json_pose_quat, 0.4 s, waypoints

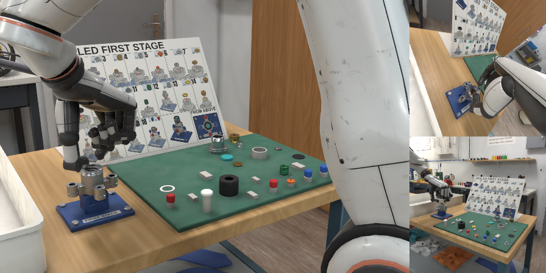R 620 47 98, 1 0 -100, 49 -87 0, 14, tips 24 41 155, 25 92 157, 9 62 105, -14 58 91, -31 56 81. Base. Camera -97 340 406, 75 -57 -32, -61 -79 0
{"arm": {"position": [0.620, 0.047, 0.098], "rotation": [0.000, 0.967, 0.255, 0.004], "gripper": 0.014, "thumb": [0.024, 0.041, 0.155], "index": [0.025, 0.092, 0.157], "middle": [0.009, 0.062, 0.105], "ring": [-0.014, 0.058, 0.091], "little": [-0.031, 0.056, 0.081]}, "base": [0.000, 0.000, 0.000]}

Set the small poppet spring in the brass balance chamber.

{"arm": {"position": [0.612, 0.042, 0.113], "gripper": 0.015, "thumb": [0.024, 0.042, 0.155], "index": [0.024, 0.092, 0.157], "ring": [-0.014, 0.057, 0.094], "little": [-0.031, 0.056, 0.083]}}
